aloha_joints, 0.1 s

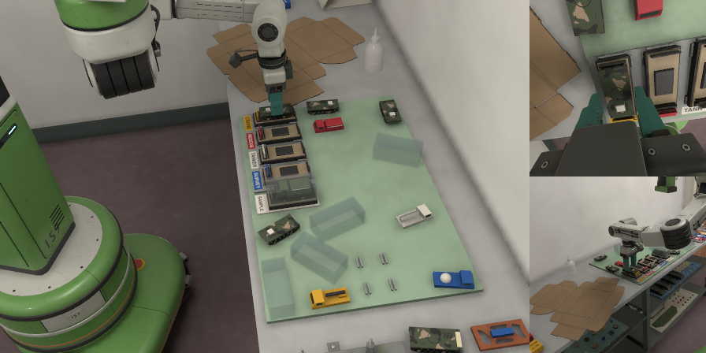R joints -121 79 101 110 -76 -83 -12, 500 351 65, 0 0 -100, 36 -93 0, 46. Torso joints 313. Base. Camera 802 -723 935, -22 67 -71, 97 23 -8
[-2.114, 1.378, 1.768, 1.926, -1.322, -1.457, -0.212, 0.48, 0.313, 0.000, 0.000, 0.000]

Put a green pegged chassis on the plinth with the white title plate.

[-2.099, 1.396, 1.729, 1.929, -1.354, -1.486, -0.255, 0.48, 0.313, 0.000, 0.000, 0.000]
